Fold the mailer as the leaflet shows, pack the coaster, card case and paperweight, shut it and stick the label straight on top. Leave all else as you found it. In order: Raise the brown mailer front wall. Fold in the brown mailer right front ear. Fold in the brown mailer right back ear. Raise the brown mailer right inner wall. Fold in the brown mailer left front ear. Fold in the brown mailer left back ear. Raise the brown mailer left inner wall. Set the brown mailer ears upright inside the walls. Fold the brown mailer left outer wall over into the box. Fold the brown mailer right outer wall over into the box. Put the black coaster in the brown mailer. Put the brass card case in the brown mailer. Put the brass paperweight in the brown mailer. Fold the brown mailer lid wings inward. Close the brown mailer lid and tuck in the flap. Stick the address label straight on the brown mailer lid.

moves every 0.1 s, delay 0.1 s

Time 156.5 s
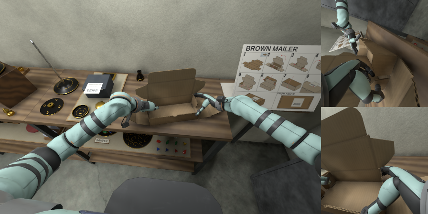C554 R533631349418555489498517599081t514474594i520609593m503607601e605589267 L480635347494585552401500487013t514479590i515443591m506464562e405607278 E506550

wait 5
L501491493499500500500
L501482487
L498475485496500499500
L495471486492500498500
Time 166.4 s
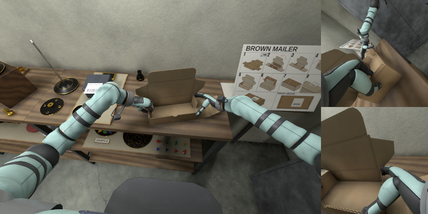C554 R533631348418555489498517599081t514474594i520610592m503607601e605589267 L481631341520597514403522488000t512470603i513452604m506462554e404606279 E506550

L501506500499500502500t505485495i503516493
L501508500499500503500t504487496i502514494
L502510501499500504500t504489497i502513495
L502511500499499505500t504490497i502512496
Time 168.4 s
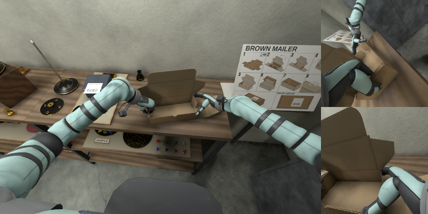C554 R533631349417556490499516599081t514475594i520609592m503607601e605589268 L480633342498599511401500487001t513471603i514454604m506462551e406601287 E506550

R486502502502506500500 L486504515500506500500
R483503502502506501500 L484504517500507500500
R481503502502507501500 L482504519499508500500
R480502502502508500500 L481504521499508500500
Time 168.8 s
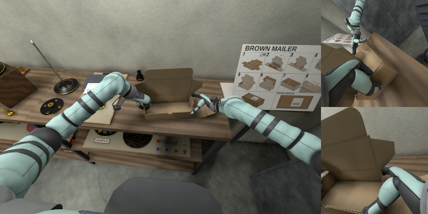C554 R528631350417555498508516598081t513475594i519609592m503607601e604589269 L475634348500599511400500497001t513471603i514454604m506462551e405598290 E506550

R480502502502507500500 L482504521500507500500
R483503502502506500500 L485504517500506500500
R486503502502505500500 L488504514500505500500
R490502501502504500500 L491504510500504500500
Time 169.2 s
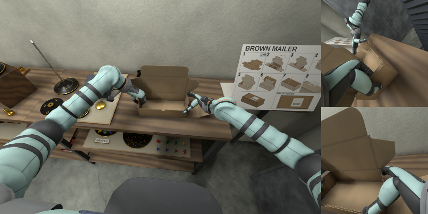C554 R521631352417555507519516597081t513475594i519610592m503607601e598597268 L469634356501599511400500507001t513471603i514454604m506462551e407595294 E506550

R494502500 L494504506
R503498500 L496504503500501501500
R513494500
R522492498503498499500
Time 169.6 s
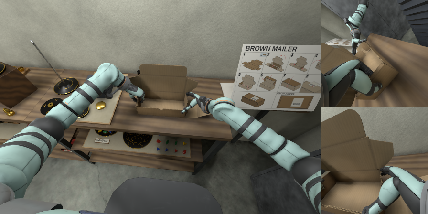C554 R522630352417555509521516596081t511477595i520608593m503607601e596599266 L468633358501599511401500510001t513471603i514454604m506462551e408593296 E506550

R528491494505495497500
R523490490509488494500e529467500
R511492492507489495500e519474504
hold
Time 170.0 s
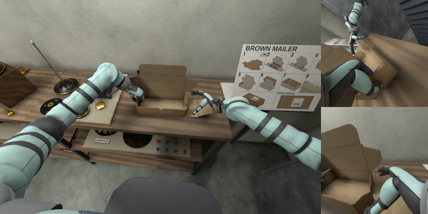C554 R532627349420560505511506599081t507479596i520607594m503607601e606590265 L467633358501599511401499510001t513471603i514454604m506462551e407593296 E506550

hold
R499499500 L499499500
hold
L499500500i501509496
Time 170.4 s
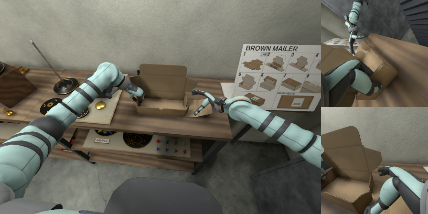C554 R533627348420560504510506599081t507479596i520607594m503607601e608587264 L468633357500599511401499510000t513471603i514453604m506462552e408593296 E506550

hold
hold
R501496495504495497500 L498503499
R502493492507490494500 L497505499500501499500
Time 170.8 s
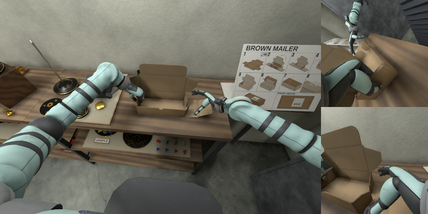C554 R533626348420560504508505600081t507479596i520607594m503607601e608587264 L468633357501599511401500510000t513471603i514454603m506462552e407593295 E506550

R503491490511484491500 L496505499
R502491489513479489500e509476508 L497505499
R500490491514476488500e503489505
R496491494514475488500
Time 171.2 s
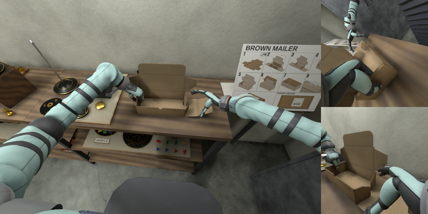C554 R534623343430571495482488598081t507479596i520607594m503607601e612578266 L467633357502599511401500511001t513471603i514454603m506462551e407593295 E506550

R493492496514475488500 Lt500490497
R491493498514475488500
R489494501513475487500
R487496503513476487500
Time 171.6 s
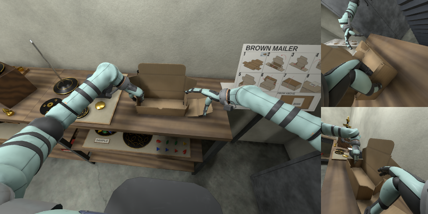C554 R532621342448585489444476579081t507479596i520607594m503607601e610579269 L467633357502599511401500511001t513471603i514454603m506462551e407593296 E506550

R486496504513476487500
R486495504513475487500
R486495504512475487500
R486496504512476488500
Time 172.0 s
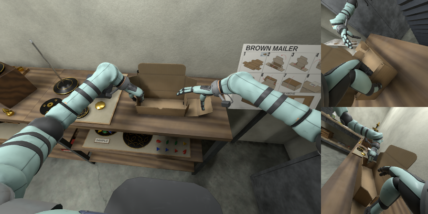C554 R527620344470595491415477547081t507479596i520607594m503607601e603579278 L467633357502599511401500511000t513471603i514454603m506462551e407593295 E506550

R486496504513476488500
R488497503512477488500
R492498501507486492500
hold
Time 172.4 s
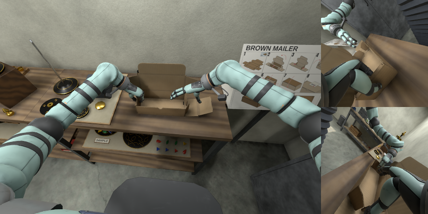C554 R523619346488599501401488512081t507479596i520607594m503607601e595576286 L467633357502599511401500511000t513471603i514454603m506462551e407593295 E506550

L498505499
hold
hold
Rt501501501i499497502m500493503
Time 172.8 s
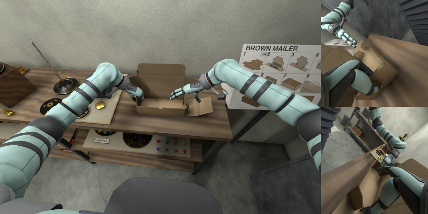C554 R523619346489599501401489510081t507479596i520607594m503607601e594575287 L467633357502599511401500511000t513471603i514454603m506462551e407593295 E506550

Rt503504504i496492506m500465503
Rt505507506i494486508m501438484
Rt500509506i494485508m501442466
Rt502507504m501467460
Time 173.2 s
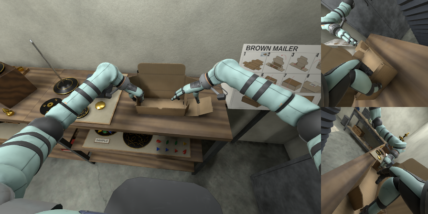C554 R523619346489599501401489511081t511484601i516597600m505557597e594575287 L467633357502599511401501511000t513471603i514454603m506462551e407593295 E506550

Rt502504502m500489475
Rm501498490
Rm500499497
Rt501503501i500497501 Lt500492498i501507498
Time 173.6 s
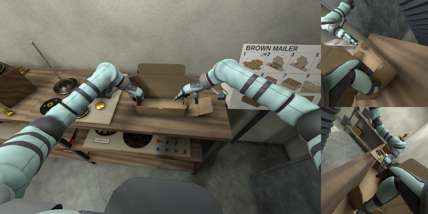C554 R523619346489599501401489511062t512489603i513589604m505537564e594575287 L467633357502599511401500511000t513471603i514454603m506462551e407593295 E506550

Rt500508501i500492501m500500499 L500504499t500497499i500502499m500500501
Rt500511501i500487501 L502503499t500501500i500499500
Rt500512500i500486500 L503503500t500501500
R500498500t500512500i500494500 L503501500t500501500i500498500m500500501
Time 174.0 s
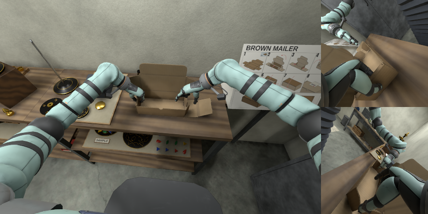C554 R523619346489599501401489511047t513499605i513578605m505537563e594575287 L468633357501599511401500511003t512473604i514453603m506462550e408593295 E506550

Rt500505500i500494500 L504500499t500501499i500497500m500500501
Rt500503500 L505497499t500505500i499493501m500501503
R501501499t500508500i500489500m500500499 L505488499t500512500i499486502m500500506
R501502499t500501500i500498500 L505477499t500515501i499484502m500501506
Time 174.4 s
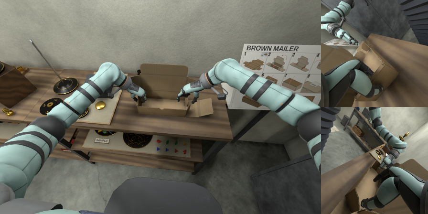C554 R523619346489599501401489511035t513506604i513571605m505537563e594575287 L470633357501599510401500511010t512477604i513448604m506462552e409593295 E506550

R501502499t500505500i500495500 L509470498501500500500t500510501m500502507
R501502499t500499500i500503500 L516471498i500493500m500501506
R501503499m500500501 L524488497502500500500
R501503499 L529508498503500500500m500500503
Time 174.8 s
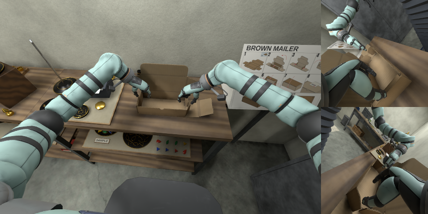C554 R523621346489599501401489511030t513510605i513567605m505537562e594576287 L475622357501599512401500511028t512489605i513434605m506464560e409589299 E506550

R501503499 L522524498
R501502499 L511532498
R501502499 L505532498
R501502500 L503528498
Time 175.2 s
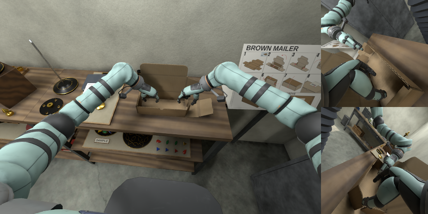C554 R524623346489599501401489511032t513509605i513569605m505537563e593577286 L483633356501599514401500511029t512490605i513433605m506464562e415593298 E506550

R501502500 L501521498
R501502499 L500514499
R500501499 L499510499t500499500
Lt501498500
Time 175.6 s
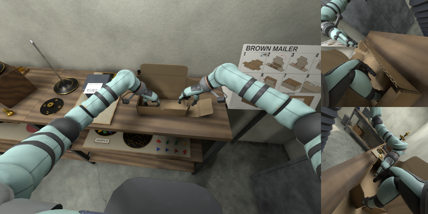C554 R524624347489599502401489511032t513509605i513569605m505537563e593578287 L484640357501599515401500511029t512491605i512433605m506464562e418597298 E506550

Li501498501
Lt502497500
hold
Lt502496500
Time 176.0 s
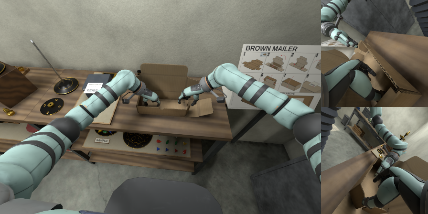C554 R524624347489599501401489511032t513509605i513569605m505537563e593578288 L484640357502599515401500511029t512491604i512434605m506464562e419596298 E506550

Li501497501
R501500501 Lt502496500
hold
R500499501 Lt502495500i501497500
hold
Li501497500
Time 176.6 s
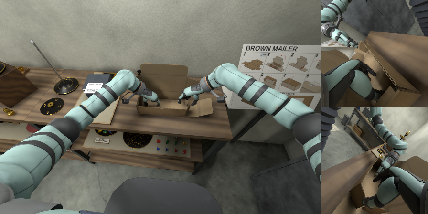C554 R524624347489599501401489511032t513509605i513569605m505537563e593578288 L484640357502599514401501511029t512490604i513433605m506464562e419597298 E506550

R500504501
R501512501 Lt503495500i501497501
R501517500499501500500
R501518500 Lt503494500
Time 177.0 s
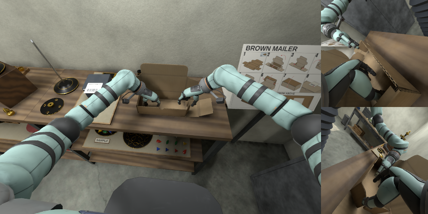C554 R525627347489599501401489511032t513509605i513569605m505537563e592579287 L484640357502599515401500511029t512490604i513433605m506464562e419596298 E506550

R495514504
R486506509
R478500509
R474499505
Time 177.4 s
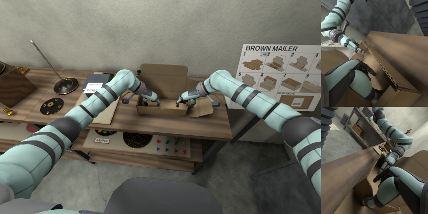C554 R522633349489599500401489511032t513509605i513569605m505537563e588582288 L484640357502599515401501511029t512490604i513433605m506464562e418596298 E506550

R475499498e489497507 Lt503493500
R478499491e495498503 Li501496500
R482499487
R488500487500500500500
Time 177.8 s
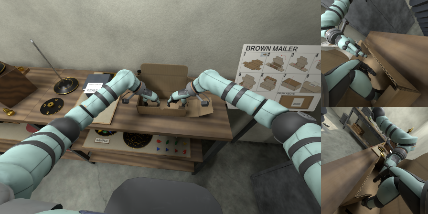C554 R511633348490599501401490511033t513508605i513569605m505537563e583582291 L484640357502599514401501511029t513489604i513432605m506464562e419596298 E506550

R498500495t500501500
R508499510
R516499516 Li500497501
R522498513 Li500498501
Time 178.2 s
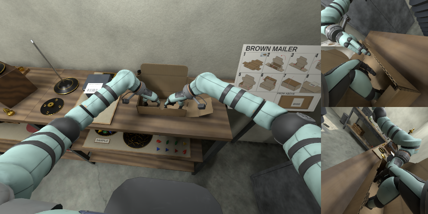C554 R510633347490599501401490511032t512509605i513569605m505537563e582582291 L484640357502599515401500511029t513489604i513432605m506464562e419596298 E506550

R525497507
R526497500
R521486497 Lt503493500
R511467498
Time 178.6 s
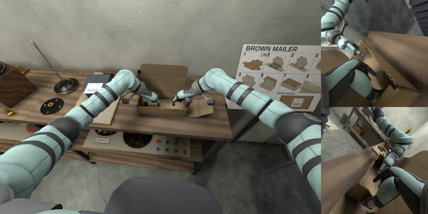C554 R520632350490599501401490511032t512509605i513569605m505537563e586581290 L484640357502599515401500511029t512489604i513432605m506464562e419596298 E506550

R511458500501500500500
R521461500502500500500
R534472500503500501500
R544485500504500501500
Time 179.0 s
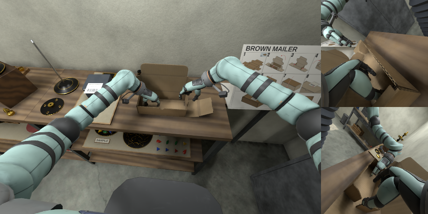C554 R527617349490599503401489512032t512509605i513569605m505537563e595574288 L484640357502599515401500511029t512489605i513432606m506464562e419596298 E506550

R548493500504500501500
R549496500504499501500e524495479 Lt504493500
R538497500504499501500
R518498500
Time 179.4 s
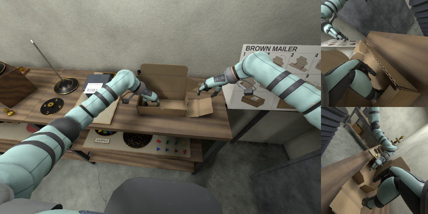C554 R547612349488599510401487510032t512509605i513569605m505537563e606571280 L484640357502599515401500511029t512489605i513432606m506464562e418596298 E506550

hold
Li501497500
hold
hold
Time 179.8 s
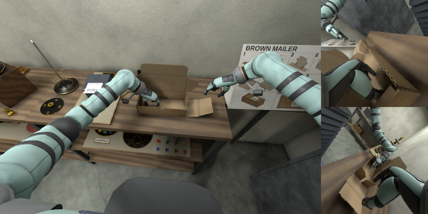C554 R551612349488599512401486510032t512509605i513569605m505537563e608571278 L484640357502599515401500511029t512489605i513432605m506464562e419596298 E506550

R520512500500500505500
R539526500501499510500 Lt504492499
R541532499501499511500
R533533499501499509500
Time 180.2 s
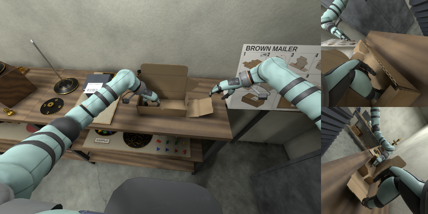C554 R560617349480597512403479509032t512509605i513569605m505537563e609575275 L484640357501599515401500511029t513489605i513432605m506464562e419596298 E506550

R518535500
R503533501500500501500
R489523502500500500500 Li500497501
R479509502500500500500 Lt501496501
